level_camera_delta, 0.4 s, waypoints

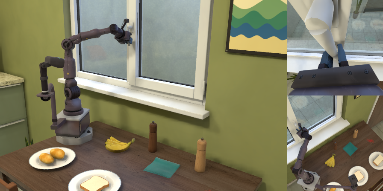R -94 171 1864, 47 44 76, 87 -8 -49, 17. Camera 802, 0 28 96, 100 -2 0

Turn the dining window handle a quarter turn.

R534485473462500452484
